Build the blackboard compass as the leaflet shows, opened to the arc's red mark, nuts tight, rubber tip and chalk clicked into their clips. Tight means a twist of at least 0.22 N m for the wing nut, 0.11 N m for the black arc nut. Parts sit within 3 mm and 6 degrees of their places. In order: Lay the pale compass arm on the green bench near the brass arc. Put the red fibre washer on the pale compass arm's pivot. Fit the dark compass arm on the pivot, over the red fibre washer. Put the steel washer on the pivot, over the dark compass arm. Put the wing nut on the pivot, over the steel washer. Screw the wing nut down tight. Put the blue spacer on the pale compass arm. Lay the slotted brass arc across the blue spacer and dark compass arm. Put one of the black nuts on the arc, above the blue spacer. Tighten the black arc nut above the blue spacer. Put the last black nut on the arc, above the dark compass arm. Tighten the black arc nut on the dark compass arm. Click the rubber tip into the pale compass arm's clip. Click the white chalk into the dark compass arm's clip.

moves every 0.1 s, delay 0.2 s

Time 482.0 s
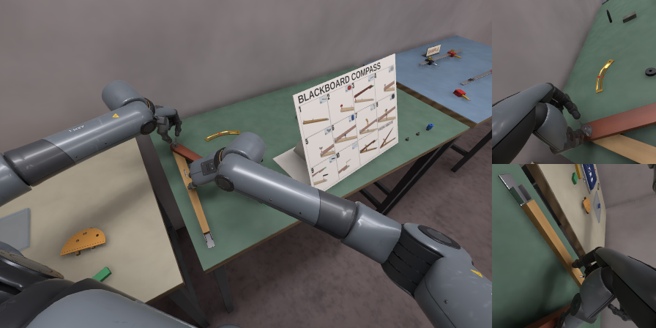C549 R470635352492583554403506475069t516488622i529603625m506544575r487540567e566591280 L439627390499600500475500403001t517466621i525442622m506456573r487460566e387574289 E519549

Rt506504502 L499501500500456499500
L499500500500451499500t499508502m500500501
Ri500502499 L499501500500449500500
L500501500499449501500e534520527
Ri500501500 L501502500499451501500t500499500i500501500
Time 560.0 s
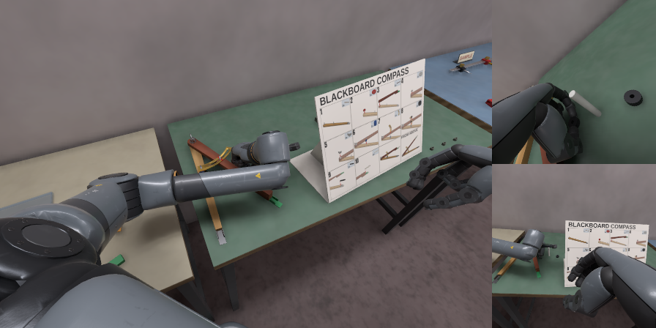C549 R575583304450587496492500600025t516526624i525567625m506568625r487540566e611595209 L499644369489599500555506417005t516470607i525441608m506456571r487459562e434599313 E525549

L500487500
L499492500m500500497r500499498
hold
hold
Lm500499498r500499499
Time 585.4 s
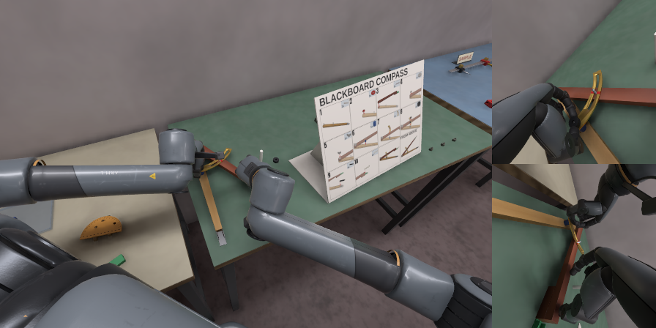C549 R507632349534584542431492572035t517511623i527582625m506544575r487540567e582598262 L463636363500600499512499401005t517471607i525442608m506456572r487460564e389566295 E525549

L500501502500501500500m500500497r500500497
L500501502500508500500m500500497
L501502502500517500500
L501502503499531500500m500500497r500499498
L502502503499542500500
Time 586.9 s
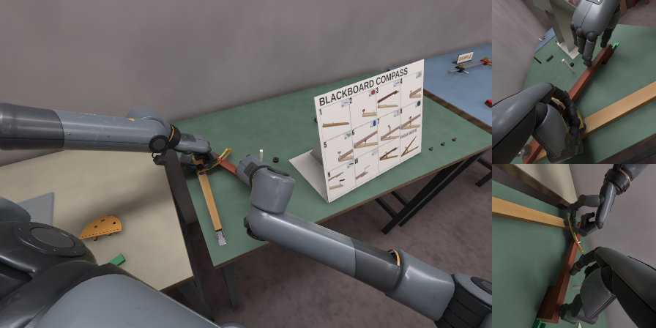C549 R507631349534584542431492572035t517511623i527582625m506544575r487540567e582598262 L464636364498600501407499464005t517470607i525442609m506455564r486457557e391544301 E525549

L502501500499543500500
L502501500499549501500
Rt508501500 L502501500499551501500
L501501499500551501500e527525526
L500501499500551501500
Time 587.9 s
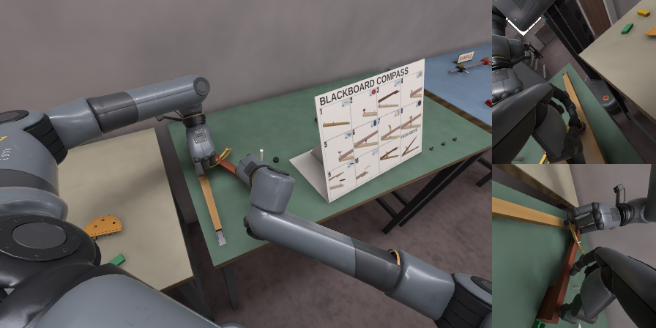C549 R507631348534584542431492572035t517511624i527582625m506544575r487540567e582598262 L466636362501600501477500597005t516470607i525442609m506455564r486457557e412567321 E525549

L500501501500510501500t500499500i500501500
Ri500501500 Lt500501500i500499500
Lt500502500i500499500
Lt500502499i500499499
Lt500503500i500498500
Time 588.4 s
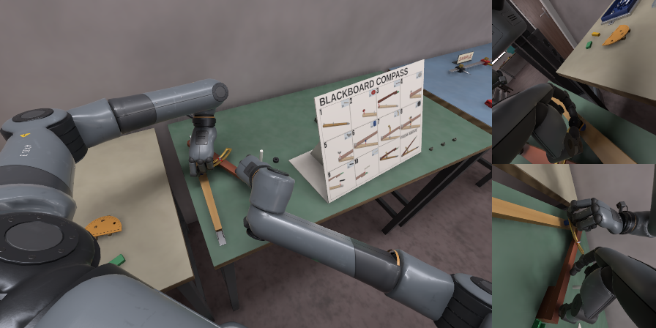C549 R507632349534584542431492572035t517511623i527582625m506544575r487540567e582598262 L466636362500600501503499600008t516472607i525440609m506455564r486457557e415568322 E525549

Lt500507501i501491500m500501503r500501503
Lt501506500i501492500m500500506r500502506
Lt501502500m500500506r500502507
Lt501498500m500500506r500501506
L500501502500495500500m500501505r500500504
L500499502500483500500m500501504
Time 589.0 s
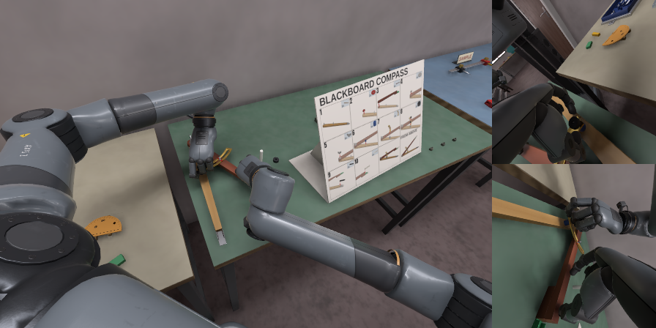C549 R507632349534584542431492572035t517511623i527582625m506544575r487540567e582598262 L466636362500600501503499600018t517478607i526431609m506455570r487460563e415568322 E525549

L500499502500469500500
L500499503500457499500r500500501
Ri500499500 L500500504499449499500e473487482
Ri500499500 L500501504499446499500e470481478
Ri500499500 L500501504500446499500e469477474
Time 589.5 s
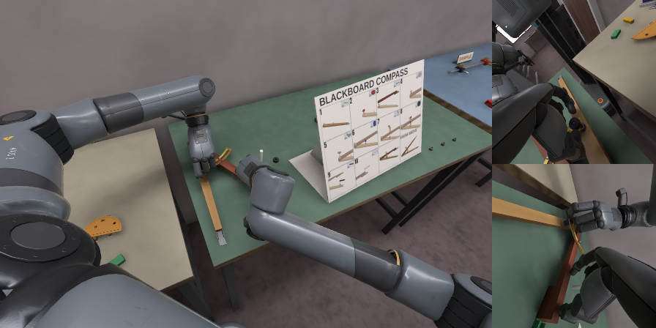C549 R507632349534584542431492572035t517511623i527582625m506544575r487540567e582598262 L466635363499600502453498588016t517476608i526431609m506457574r487459566e406564317 E525549

Ri500501500 L500501503500446499500e471472473
Ri500501500e502502498 L499500503500447499500
L499501503500449500500
L499501503500452500500
L499503501500462499500
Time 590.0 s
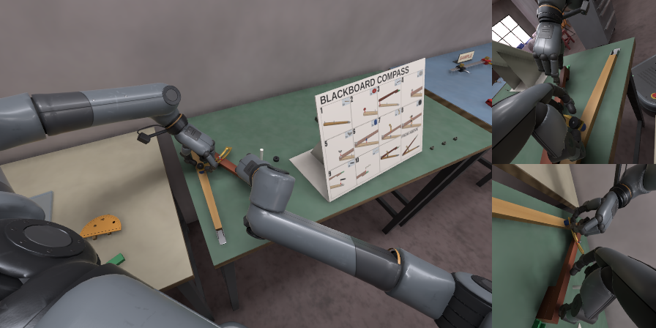C549 R507631349534584542431493572035t517511623i527582625m506544575r487540567e582597263 L465634364498600500400498508015t517476608i526431609m506457574r487459567e393548304 E525549

L499501501501471499500
Ri500499500 L499501502501474499500
L500501502500475499500
L500501501500475499500e495502492
L500501500500474500500
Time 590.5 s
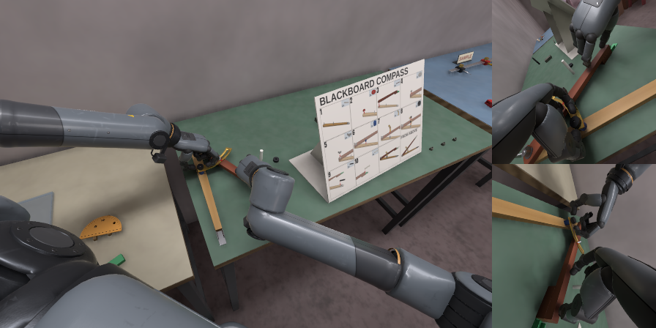C549 R507631349534584542431493572035t517511623i527582625m506544575r487540567e582598263 L464635365499600500415499448015t517476608i526431609m506457574r487459567e390540298 E525549

Ri500499501 L500502500500473500500e493514492
L501501502501472499500
L498501502500464499500e495528494
L498500502500454500500
L498500501501454500500
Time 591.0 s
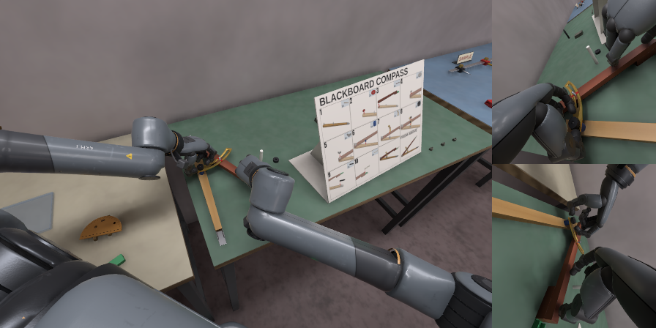C549 R507631349534584542431492572035t517511623i527582625m506544575r487540567e582598263 L464635364499600499445499416015t517476608i526431609m506457574r487459567e388545295 E525549

L499500501501462500500
L500501501500477500500
hold
hold
hold
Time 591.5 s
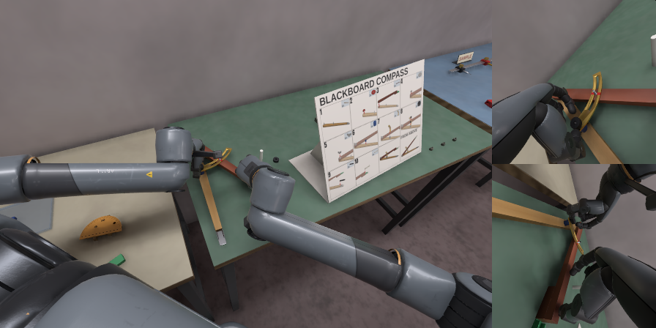C549 R507631349534584542431492571035t517511624i527582625m506544575r487540567e582598263 L463635363501600500512500401015t517476608i526431609m506457574r487459567e388565295 E525549

Ri500500499 L500504501
L500506501500500501500t500497500i500503500
Lt500495500i500505500
Li500505500
Li500505500
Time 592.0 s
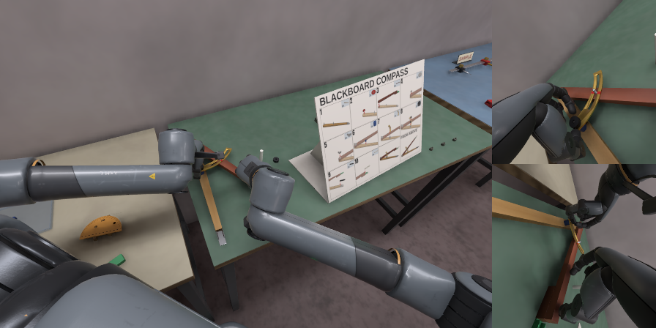C549 R507631349534584542431493572035t517511623i527582624m506544575r487540567e582598263 L463636363499600500512500401012t517474608i526434609m506457574r487459567e389567295 E525549

Lt500503500i500505500
Li500505500
Ri500499501 Li500505500
Lt500498499i500502499
Lt501493498i500504497m500500498r500500498
Lt501490497i500507495m500500497r500500497
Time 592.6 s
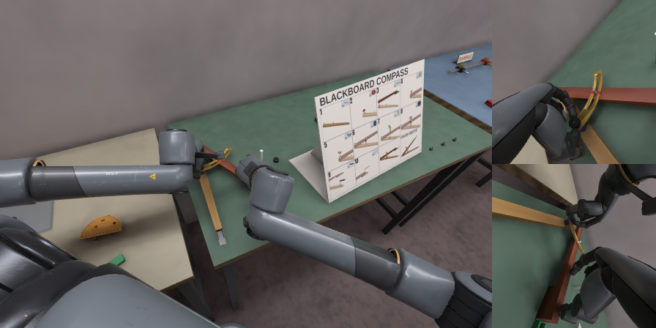C549 R507631349534584542431493572035t517511623i527582625m506544575r487540567e582598263 L463636363499600500512500401010t517475608i525441610m506457574r487459567e389567295 E525549

Lt501495498i500505497m500500497
Lt500499500i500502499m500500497r500500497
L500501502500501500500m500500497r500500497
L500501502500508500500m500500497r500500497e497487499
L501501502499518500500i500503498m500500497r500500497
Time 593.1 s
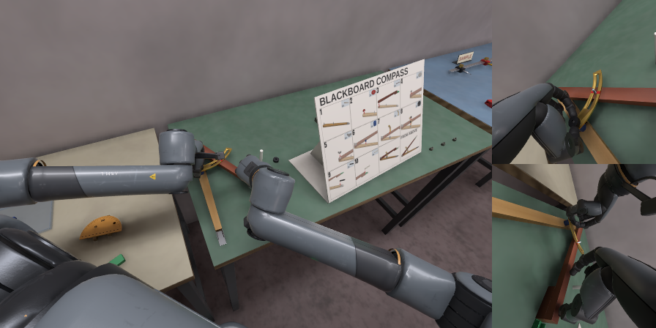C549 R507631349534584542431492572035t517511623i527582625m506544575r487540567e582598263 L463636363499600500512500401006t517471607i525440609m506456570r487459563e389566295 E525549

L502501503499531500500t501497499i500505498m500500497
L502502503500541500500t500496499i499506498m500500497r500499498
L502502502500544500500t500495498r500499498
Ri500501500 L502502501499543500500t500494498i499506498m500499498
L502502502499538500500t501494498i499507497r500499498e508474509
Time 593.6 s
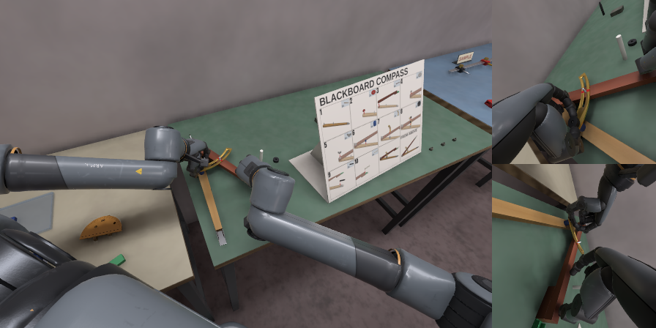C549 R507631349534584542431492572035t517511623i527582625m506544575r487540567e582598263 L463636364499600500470499405006t518471607i525441608m506456566r487459559e387554294 E525549

L501501502500530499500t502493497i499508496
L500501502500525500500t502492497i499508496r500499499e507489509
L500502502500524501500m500500499
L501502502499526501500t501493497
L501502501499529500500t501492497
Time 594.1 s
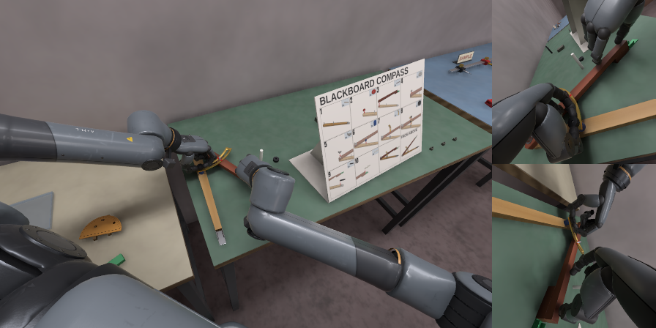C549 R507632349534584542431492572035t517511623i527582625m506544575r487540567e582598263 L464636364499600501416499446005t517470607i525442608m506455564r486457556e390541298 E525549

L502501500499531500500
Ri500499500 L502501500499534500500
L502501500499541500500t502492497
L502501500499548500500
L502501500499551501500
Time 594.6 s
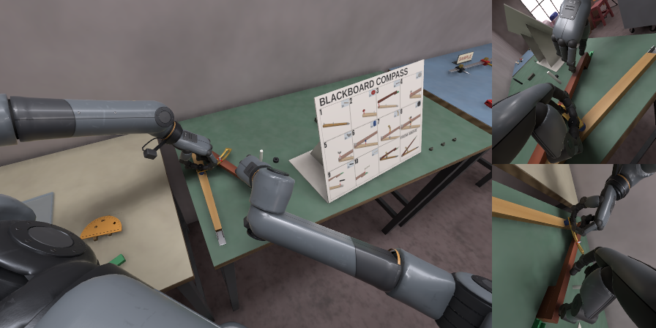C549 R507632349534584542431492572035t517511623i527582625m506544575r487540567e582598263 L465636364499600501400499492005t516470607i525442608m506455563r486457556e392548303 E525549

Rt507501500 L501501499500551501500e526526526
L500501499500551501500
L500501499500551501500
L500501499500550501500
L499501499500546502500e525508517
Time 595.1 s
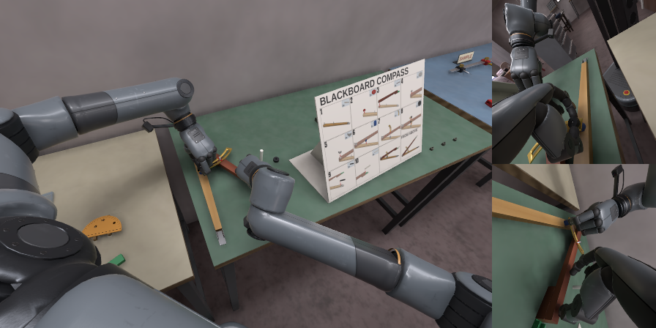C549 R507631349534584542431492572035t517511623i527582625m506544575r487540567e582598263 L466636363501600502433499575005t517470607i525442609m506455563r486457556e404562315 E525549

L499501499500536502500
L500501500500524502500t501494497i499506497
L500501501500512501500t500498499i500502499
Lt500501500i500499500
Rt508502501 Lt500502500i500499500
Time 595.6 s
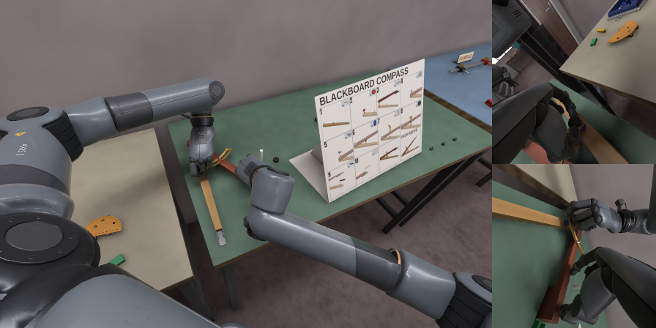C549 R507631348534584542431492572035t517511623i527582625m506544575r487540567e582598263 L466636362501600501500499600005t517470607i525442609m506455563r486457556e414567322 E525549

Lt500502500i500499500
L500502501500500501500t500503500i500498500
Lt500506500i501492500m500501502r500501502
Li501491500m500500506r500501505
Lt500502500i501492500m500502507r500501505
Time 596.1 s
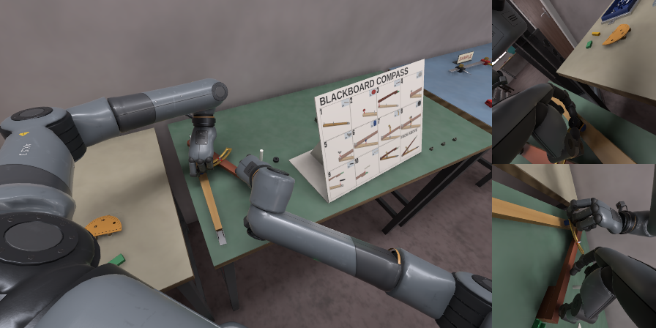C549 R507631349534584542431492572035t517511624i527582625m506544575r487540567e582598263 L466636362501600501503499600010t517474608i525439609m506455563r486457556e415567322 E525549

Lt500499500i500498500m500501507r500501505
L500500502500497500500m500500506r500501505
L500499502500485500500r500501504
L500499502500472500500
L500499503500459500500r500500502
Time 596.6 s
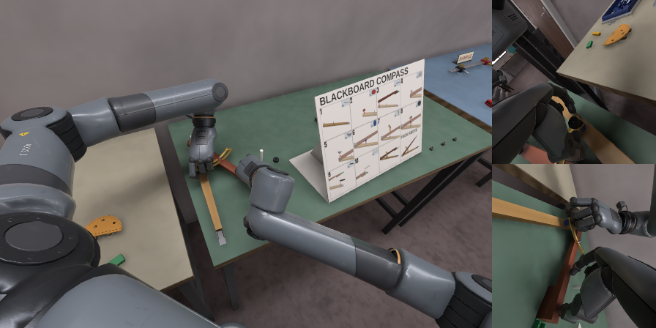C549 R507631349534584542431493572035t517511624i527582625m506544575r487540567e582598263 L466636362500600501499499600016t517477608i526431609m506457573r487459564e414567322 E525549

L500500504500450499500r500500501e474487483
L500500504499447499500e470481478
L499501504499447499500e470479475
L499501503500446499500e471474473
Rt507501500 L499501503500447499500
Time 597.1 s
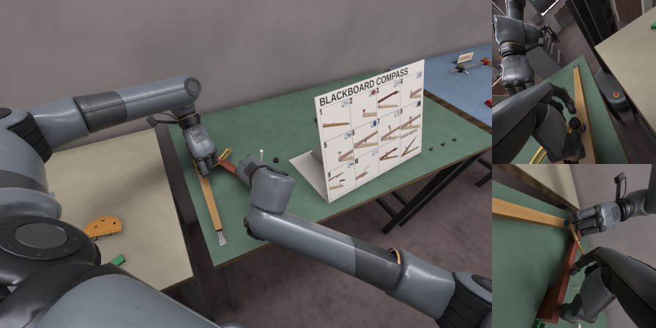C549 R507631349534584542431493572035t517511624i527582625m506544575r487540567e582598263 L466635363499600501425499566016t517476608i526431609m506456574r487460567e401560312 E525549

L499501503500450499500
L499501503500452500500
L499502502500460500500
L499501501501470499500
L499501501501475500500
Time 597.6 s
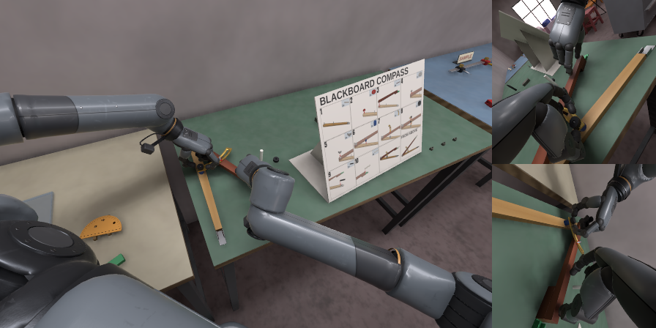C549 R507631349534584542431492572035t517511623i527582625m506544575r487540567e582598263 L465635364498600500401498486016t517476608i526431609m506456574r487460567e392546302 E525549

L499502501500476500500
L500502501500475499500
L500501501500474499500e495504493
L500501501500474499500
L500501501500474500500e494517493
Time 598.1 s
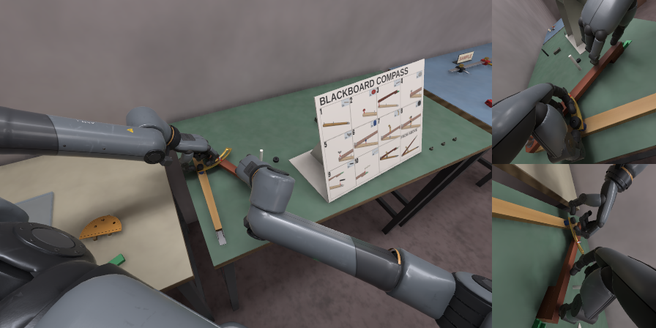C549 R507631349534584542431492572035t517511623i527582625m506544575r487540567e582597263 L464635364499600500423499436016t517476608i526431609m506456574r487460567e389541297 E525549

L500501502501470500500
L498501502501458500500
L498500502501453499500
L499500501500458500500
L500501500500470500500
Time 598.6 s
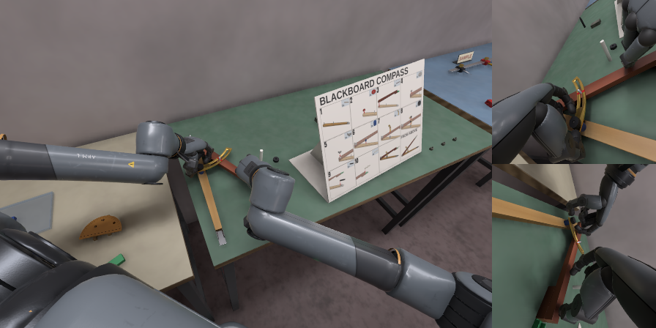C549 R507631349534584542431492572035t517511623i527582625m506544575r487540567e582598263 L463635364499600500476500403016t517476608i526431609m506456574r487460567e387555294 E525549

L500502500500485500500
L500502501
hold
L501501502499500501500
hold
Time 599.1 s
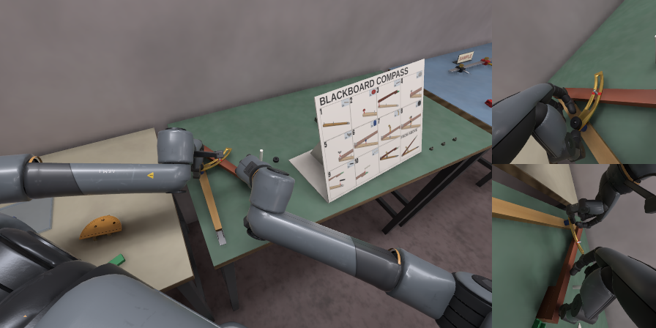C549 R507631349534584542431492572035t517511623i527582625m506544575r487540567e582598263 L463635363500600500512500401016t517476608i526431609m506456574r487460567e388564296 E525549

Rt508501501
L500502501
L500504501500500499500
L500505502t500496500i499504500
L500503502t500495500i499505500
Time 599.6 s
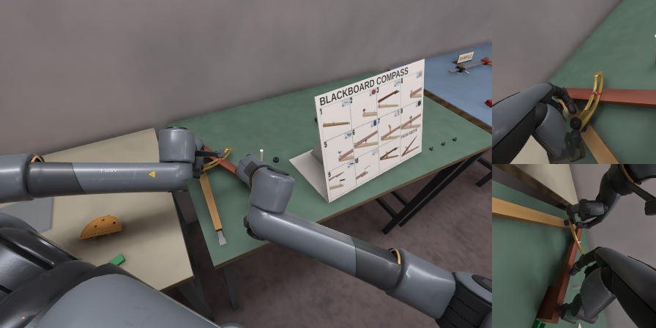C549 R507631349534584542431493572035t517511624i527582625m506544575r487540567e582598263 L463635363499600500512500401016t517476608i526431609m506456574r487460567e389565296 E525549

Li499505500
Li499505500
Lt500503500i499505500
Rt508500500 Li499505500
Li499505500
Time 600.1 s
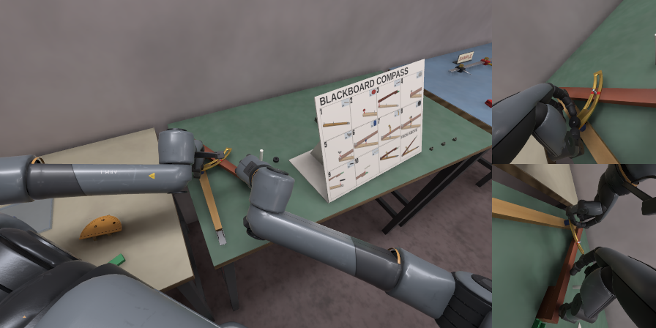C549 R507631349534584542431493572035t517511624i527582625m506544575r487540567e582598263 L463636363500600500512500401008t517472608i525438609m506456574r487460567e389565296 E525549

Lt501497499i500502498
Lt501493498i500504497m500500498r500500497
Lt501490497i499507495m500500497
Ri500500501 Lt501495498i500505497m500500497r500500497
Lt501499499i500503498m500500497r500500497
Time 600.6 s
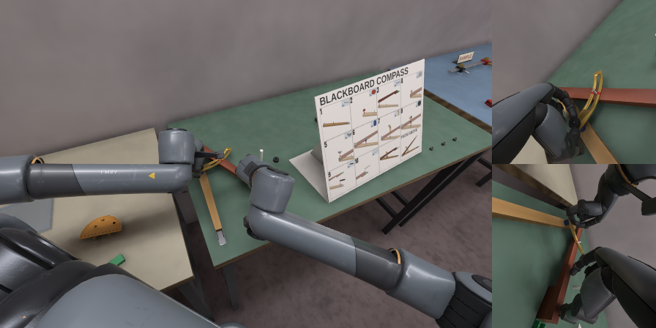C549 R507631349534584542431492572035t517511624i527582625m506544575r487540567e582598263 L463636363500600500512500401006t517472607i525441609m506456573r487460564e389565296 E525549

L500501501500503500500m500500497r500500497
Ri500501500 L501501502500511500500m500500497r500500497
L501501503500522500500t500499500m500500497r500500497
L502501503499535500500t500498500i500505499m500500497
L502501502499542500500t500496499i500505498m500500497r500499498
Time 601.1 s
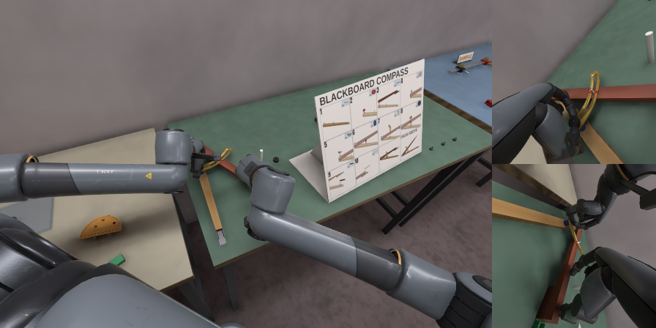C549 R507631349534584542430492571035t517511623i527582625m506544575r487540567e582598263 L463636364500600500495500400006t518471607i525441608m506456568r487460560e387560294 E525549

L502501502500543500500i500506498m500500497
L502502502500541500500t500495498i499507497m500499498r500499499
Ri500501500 L502502502499535500500t500494498i499508496r500499499e508476510
L501501502499528500500t501493497m500499499r500499499
Rt507500500 L500501502500525500500i499508496r500499499
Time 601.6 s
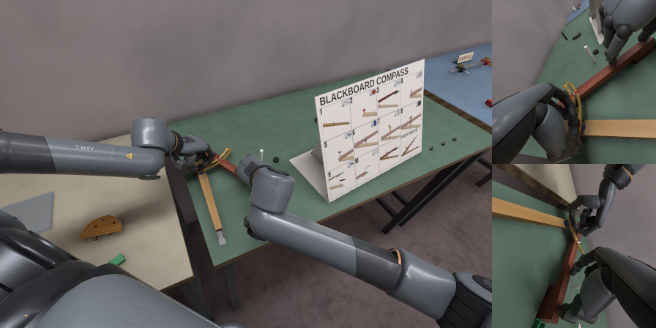C549 R507631349534584542431492572035t517511623i527582625m506544575r487540567e582598263 L464636364499600500433499426005t517471607i525442608m506456564r487458558e388546295 E525549

L500502502500524500500t502491497i499510496
Ri500501499 L501502501500526500500
L501501501499529501500i499509496
L502501500499532501500e506514512
Ri500499500 L502502500499536500500
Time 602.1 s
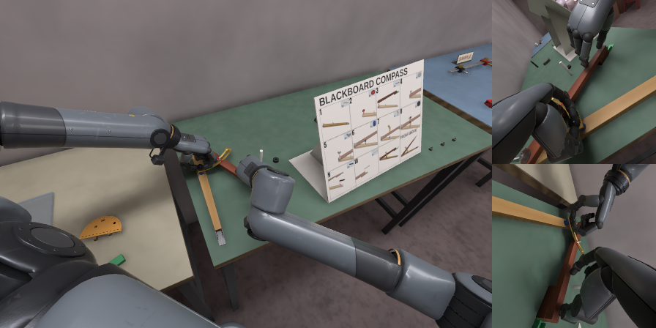C549 R507632349534584542431492572035t517511623i527583625m506544575r487540567e582598263 L464636364500600501406500465005t517470607i525442609m506455563r486457557e391543299 E525549

L502501500499543500500
Ri500499501 L502501500499549501500
L501501500499551501500
L500501499499551501500e527526526
Rt508501501 L500501499499551501500
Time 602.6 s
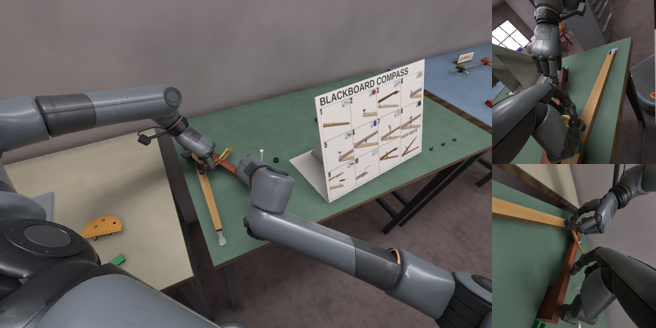C549 R507631349534584542431492572036t517510623i527582625m506544575r487540567e582598263 L466636364500600501412500548005t517470607i525442609m506455563r486457557e399558310 E525549

L500501499500551501500
Rt508502501 L499502499500550502500
L499501499500545502500e524507516
L499501500499534502500
L499502500499521502500t501495498i500506497
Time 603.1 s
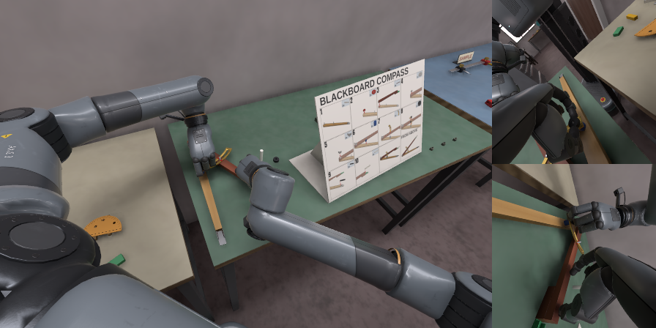C549 R507631348534584542431492572035t517511624i527582625m506544575r487540567e582598263 L466636362501600501484499599005t517471608i525442609m506455563r486457557e413566321 E525549

L499501500500510502500t500499500i500501500
Lt500501500i500499500
Lt500501500i500499500
Lt500502499i500498499
Lt500503499i500498499
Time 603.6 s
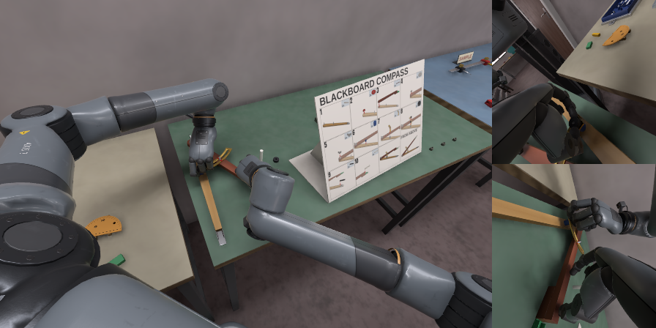C549 R507631349534584542431492572035t517511624i527582625m506544575r487540567e582598263 L466636362500600501503499600008t517472608i525441610m506455563r486457557e415566323 E525549

Rt507501500 Lt500507500i501491500m500501503r500501503
L500501502m500500506r500502506
Lt501502500m500500506r500502507
Lt500498500m500500506r500501505
L500501502500495500500t500497500m500500505r500500504
L500499502500483499500t500498500m500501504
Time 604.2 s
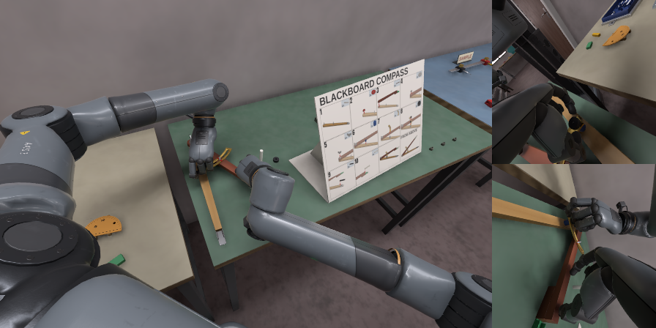C549 R507631349534584542431492572035t517511623i527582625m506544575r487540567e582598263 L465636362500600501503499600018t517478608i526431609m506455569r487460563e415566323 E525549

L500499503500469499500r500500502
L500500503499457500500
L500500503499449500500m500500501e473487482
L500500504500446500500
L500500504500446499500
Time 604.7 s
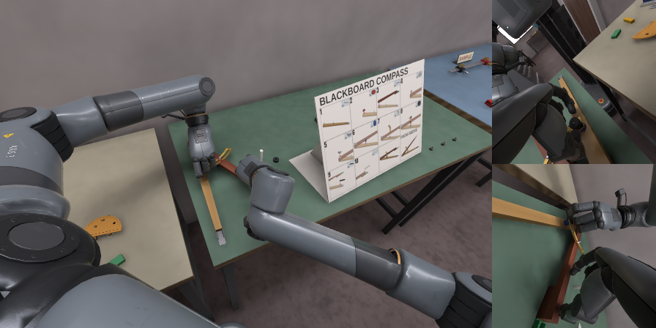C549 R507631349534584542431492572035t517511623i527582625m506544575r487540567e582598263 L466635362500600501462499592015t517476608i526431609m506456574r487460567e410565319 E525549

L499501503500446499500
L499501503500447499500e477466475
L499501503500450499500
Rt508501501 L498502503500454500500
L498502501500462500500
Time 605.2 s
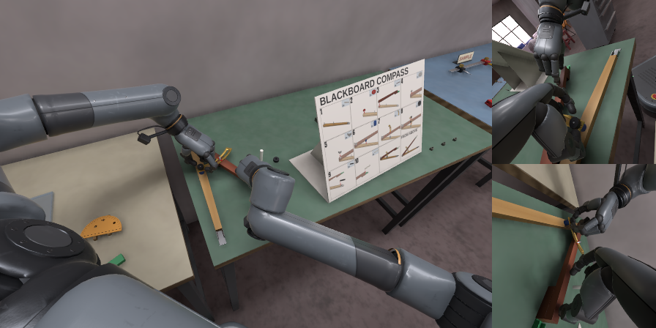C549 R507631349534584542431492572035t517511623i527582625m506544575r487540567e582598263 L465635364499600500400499508015t517476608i526431609m506456575r487460567e393548304 E525549

L499502501501471499500
L500502501501475499500
L500501501500476500500
L500501501500476500500
L500501501500475499500e494506492
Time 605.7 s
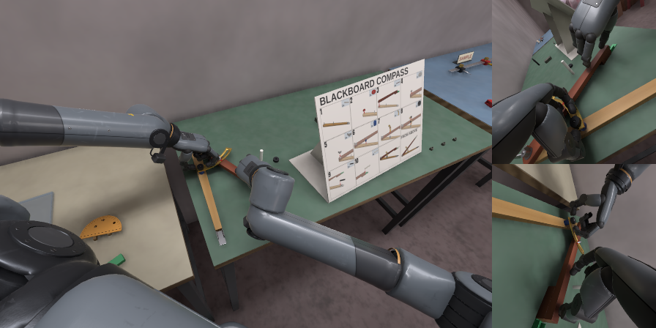C549 R507631349534584542431493572035t517511624i527582625m506544575r487540567e582598263 L464635365499600500412499453015t517476608i526431609m506456575r487460567e391541299 E525549

L500501501500474499500
L499502501500474500500e494516493
Rt507500500 L500501502501469500500
L499501502501458500500
L499500502501453499500
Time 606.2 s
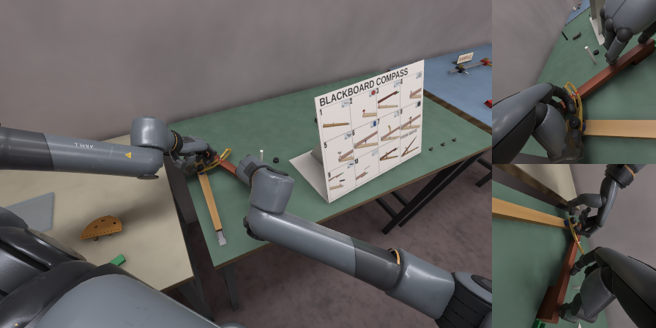C549 R507631349534584542431493572035t517511624i527582625m506544575r487540567e582598263 L464635364499600499442499418015t517476608i526431609m506456575r487460567e388544295 E525549

L499500501500459499500
L499500500500471500500
L500502500500486501500
L501502501
hold
